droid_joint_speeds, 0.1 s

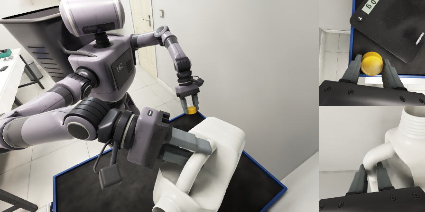R joints -25 102 43 90 -86 35 78, 567 -507 301, 95 6 -30, -26 -35 -90, 24. L joints 107 -10 -110 59 -70 54 14, 533 -140 64, 29 -35 -89, -79 -62 -1, 46. Torso joints 392. Camera 547 -655 546, -23 71 -67, 96 26 -6

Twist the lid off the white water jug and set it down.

[0.04, 0.01, 0.00, 0.03, -0.03, 0.04, 0.05, 1.00, 0.02, 0.02, 0.00, 0.04, 0.00, 0.00, 0.01, 0.61, 0.000]
